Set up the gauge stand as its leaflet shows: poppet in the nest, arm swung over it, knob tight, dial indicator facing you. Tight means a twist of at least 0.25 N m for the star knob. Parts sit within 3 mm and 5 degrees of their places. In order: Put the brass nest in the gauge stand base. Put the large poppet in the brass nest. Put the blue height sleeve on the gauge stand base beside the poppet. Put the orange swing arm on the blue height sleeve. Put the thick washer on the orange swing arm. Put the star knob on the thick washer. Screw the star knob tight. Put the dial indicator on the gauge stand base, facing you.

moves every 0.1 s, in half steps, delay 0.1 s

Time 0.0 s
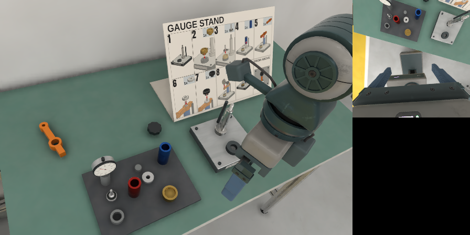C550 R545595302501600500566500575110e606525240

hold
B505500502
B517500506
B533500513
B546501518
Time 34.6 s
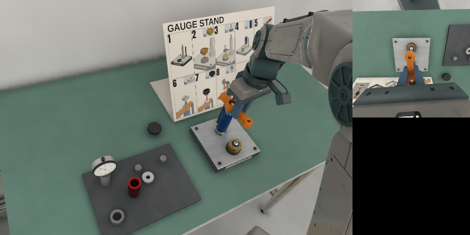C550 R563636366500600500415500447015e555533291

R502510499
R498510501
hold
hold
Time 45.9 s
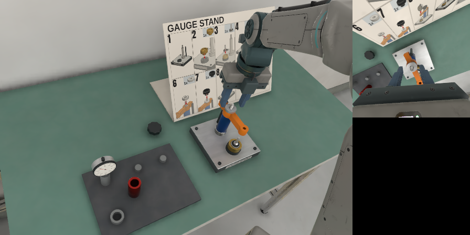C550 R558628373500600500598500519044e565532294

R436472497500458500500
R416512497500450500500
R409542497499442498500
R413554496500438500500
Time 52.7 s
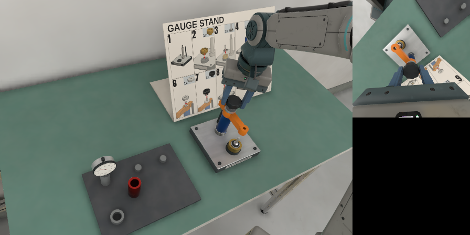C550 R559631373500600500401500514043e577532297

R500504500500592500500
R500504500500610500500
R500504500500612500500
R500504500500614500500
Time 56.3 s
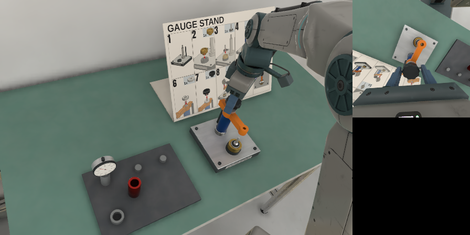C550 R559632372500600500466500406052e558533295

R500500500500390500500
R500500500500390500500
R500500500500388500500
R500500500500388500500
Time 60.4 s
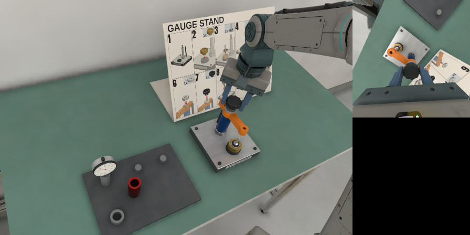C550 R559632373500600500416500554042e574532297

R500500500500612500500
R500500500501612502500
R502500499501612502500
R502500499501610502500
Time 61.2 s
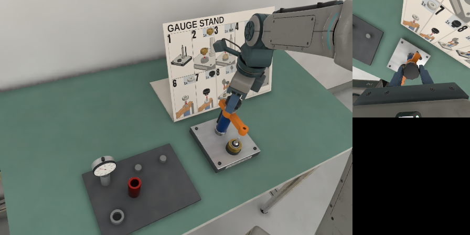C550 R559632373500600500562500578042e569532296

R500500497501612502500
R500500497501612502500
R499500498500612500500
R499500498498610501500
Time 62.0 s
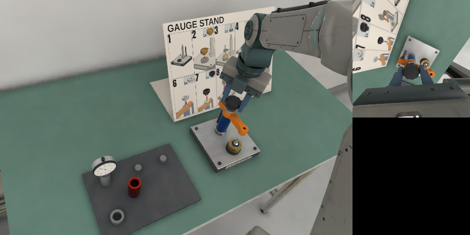C550 R559632373501600500578499438042e563533295

R499498498501612502500
R499498498501610502500
R499498498501610502500
R499498498501612502500
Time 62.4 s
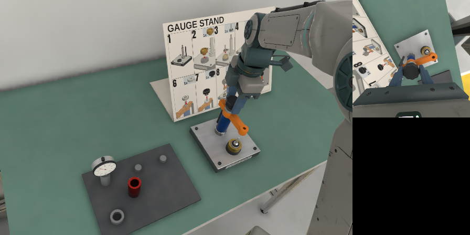C550 R559632373500600499496499400042e558533295

R499498498503612500500e486500495
R497498500503608500500
R497498500503592500500
R497498500503570500510
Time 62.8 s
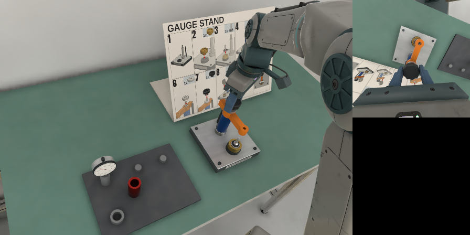C550 R559632373500600499425499434042e554534295

R500498500503540500500
hold
R500500500
R500500500500492500500
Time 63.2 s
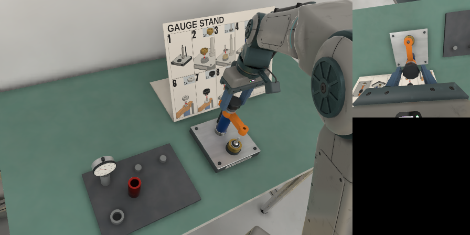C550 R559632373500600500411500455052e554534294

R500500500499454498500
R500500500499412498500
R500500500500392500500
R500500500500388500500
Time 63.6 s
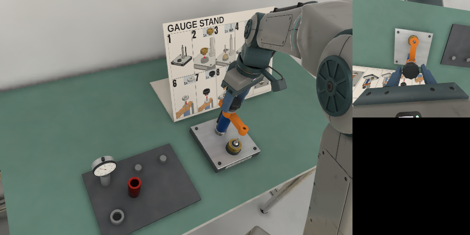C550 R559632373500600500438500421052e557533295

R502500499500388500500
R500500500500388500500
R500500500500390500500
R500500500500390500500
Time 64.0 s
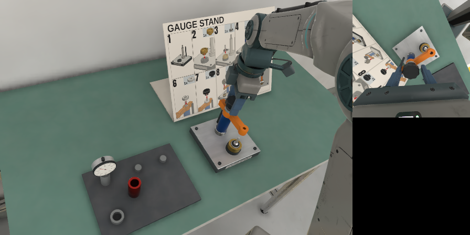C550 R559632372500600500518500402052e561533295

R500500500500388500500
R500500500502388499500
R500500500502390499500
R500500500499390498500
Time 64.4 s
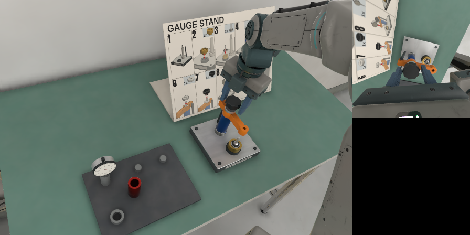C550 R559632373500600500579500439052e564532295

R500500500499388498500
R500500500500388500500
R502500499500390500500
R500500500500390500500
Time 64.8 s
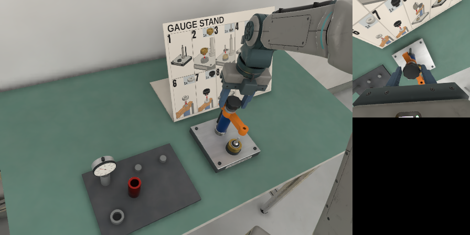C550 R559632372500600500596500528052e568532296

R500500500500388500500
R500500500502388499500
R500500500502388499500
R500500500499388498500
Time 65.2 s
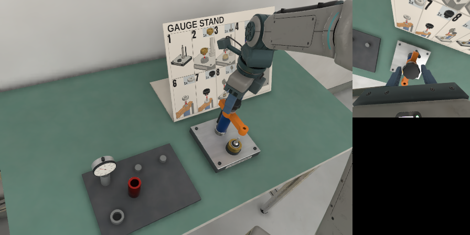C550 R559632373500600500544500590052e571532296

R500500500499390498500
R500500500500390500500
R500498500501388502500
R500500500500388500500
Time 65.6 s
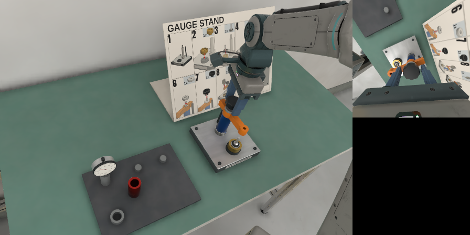C550 R559632372500600500462500593052e573532297

R500500500502390499500
R500500500502392499500
R502500499500408500500
R502500499500430500500
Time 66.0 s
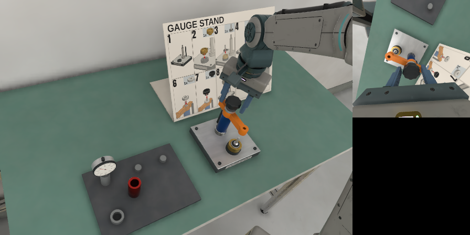C550 R559632372500600500407500537052e576532297

R500500500500462500500
R498500501500488500500
R500500500
R500500500500500500460
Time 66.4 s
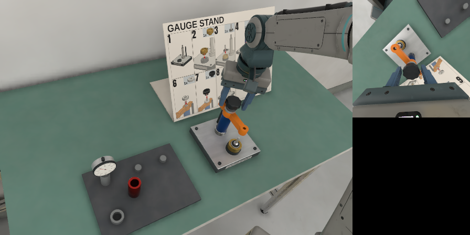C550 R559632373500600500401500513052e576532297

R500500500500500500460
R500500500500500500460
R500500500500500500490
R500500500500500500490
R500500500500500500490
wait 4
R500500500500546500500
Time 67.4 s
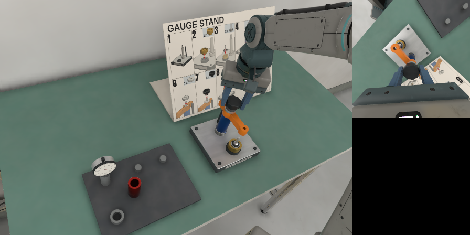C550 R559632373500600500401500513043e576532297

R500500500500594500500
R500500500500610500500
R500500500501610502500
R500500500501612502500
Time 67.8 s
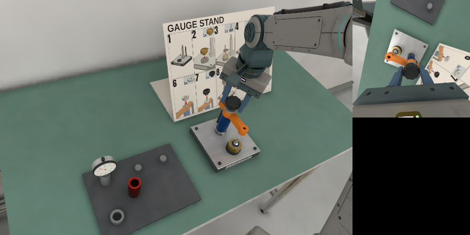C550 R559632373501600500429500570043e574532297

R500500500501612502500
R502500499501612502500
R502500499501612502500
R502500499501612502500
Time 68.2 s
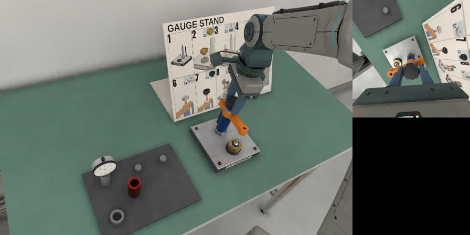C550 R559632373500600500505500600043e571532297

R502500499501612502500
R502500499500610500500
R500500497500610500500
R500500497500612500500
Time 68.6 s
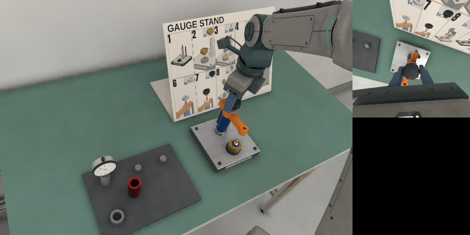C550 R559632373500600500577500564043e568532296

R500500497500612500500
R500500497500612500500
R500500497498612501500
R500500497501610502500
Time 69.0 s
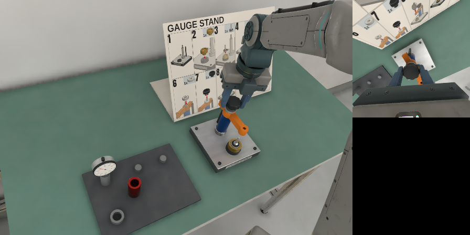C550 R559633373500600500599500485043e565532296

R499500498501610502500
R499500498500612503500
R499498498500612503500
R499498498501612502500
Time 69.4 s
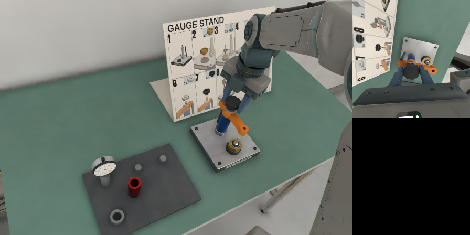C550 R559633373500600500555499416043e561533296

R499498498501610502500
R499498498501610502500
R497498500501612502500e489502495
R497498500503612500500
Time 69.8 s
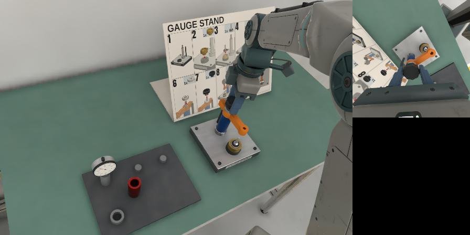C550 R560633373500600499475499403043e558534295

R497498500503608500500
R497498500503592500500
R498498501503570500510
R498498501503538500500
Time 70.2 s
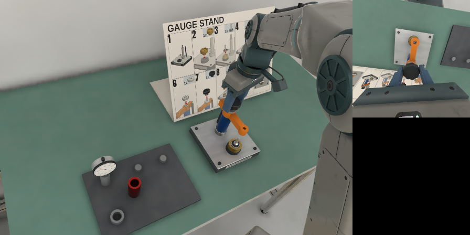C550 R559633372500600499416499445043e554534295

R500500500502512499500
R502500499500502500500
R500500500500492500500
R500500500500454500500
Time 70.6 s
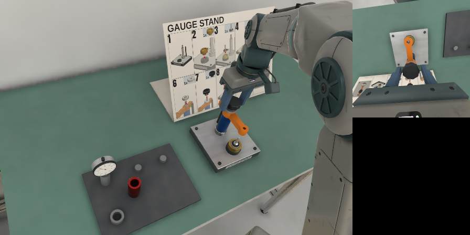C550 R559633372500600500411500454053e554534294

R500500500500412500500
R502500499499392498500
R500500500499388498500
R500500500500388500500
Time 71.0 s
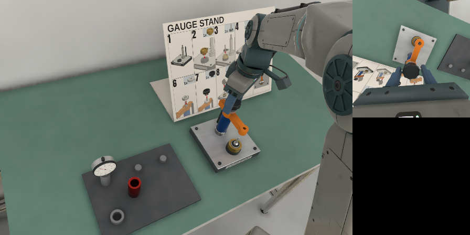C550 R559633372500600500456500410053e558533295

R500500500500390500500
R500500500500390500500
R500500500500388500500
R501500502500388500500
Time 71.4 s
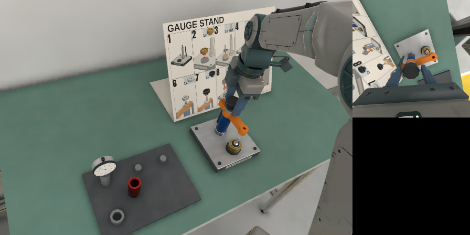C550 R559633372500600500538500407053e562533295

R501500502500390500500
R500500500500390500500
R502500499500388500500
R502500499500388500500
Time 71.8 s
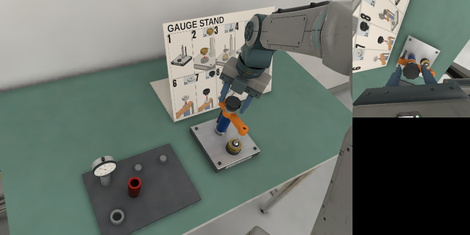C550 R559633373500600500594500466053e566532296

R500500500502390499500
R500500500502390499500
R499500498499388498500
R500500500499388498500
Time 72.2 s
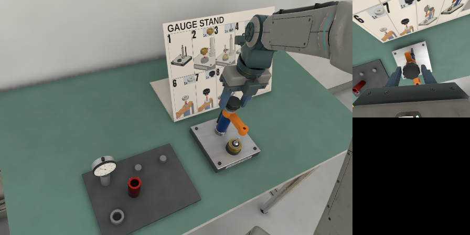C550 R559633372500600500588500547053e569532296

R500500500500390500500
R500500500500390500500
R500500500500388500500
R500500500500388500500
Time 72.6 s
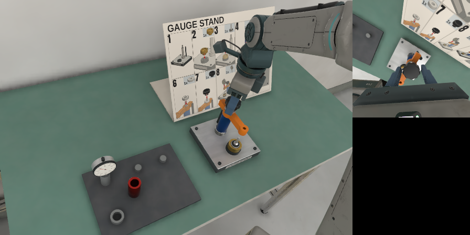C550 R559633372500600500524500597053e571532297

R500498500502390499500
R500500500502390499500
R500500500500388500500
R500500500500388500500
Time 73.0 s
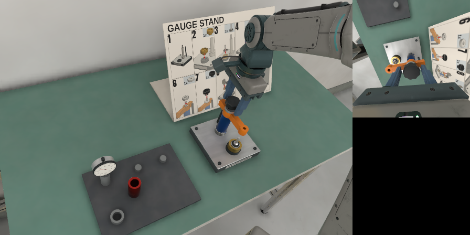C550 R559633373500600500453500588053e573532297

R500500500500392500500
R500500500500408500500
R500500500500430500500
R502500499500462500500
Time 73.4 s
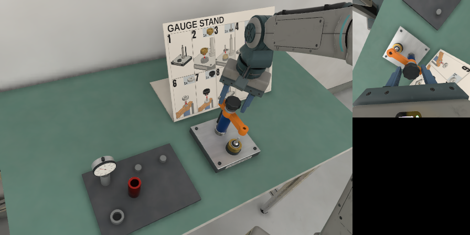C550 R559633373500600500403500524053e576532298

R500500500500488500500
hold
R500500500500500500460
R500500500500500500460
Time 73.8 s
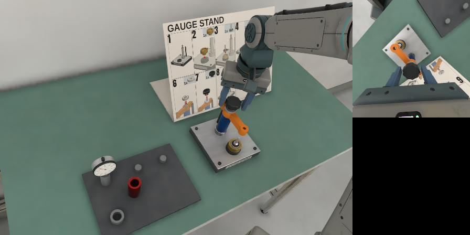C550 R559633373500600500401500513053e576532298

R500500500500500500460
R500500500500500500490
R500500500500500500490
R500500500500500500490
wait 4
R500500500500546500500
R500500500500594500500
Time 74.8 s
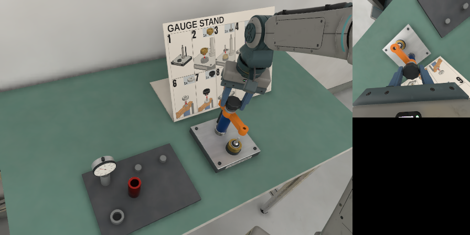C550 R559633373500600500403500526043e576532298

R500500500500610500500
R500500500500610500500
R500500500500612500500
R500500500500612500500
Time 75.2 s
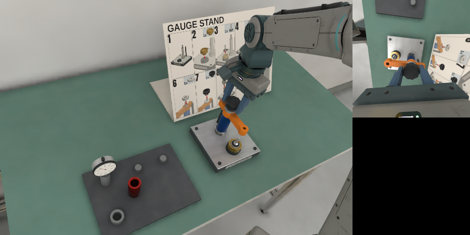C550 R559633373500600500454500589043e573532297

R500500500500612500500
R500500500501612502500
R500500500501610502500
R500500500501610502500
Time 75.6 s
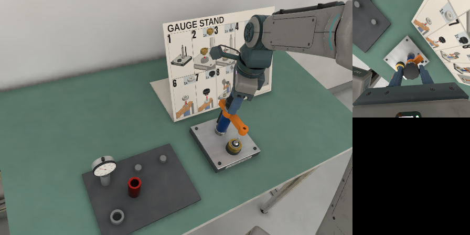C550 R559633373500600500535500594043e570532297

R500500500500612500500
R499500498500612500500
R499500498500612500500
R499500498500612500500
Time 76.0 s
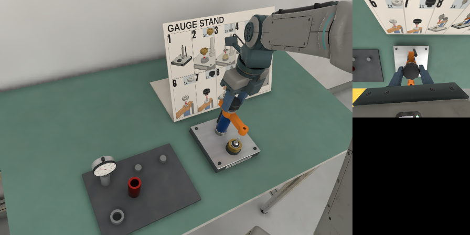C550 R559633373500600500589500546043e568532296

R499500498501610502500
R499500498501610502500
R499500498501612502500
R499500498500612503500
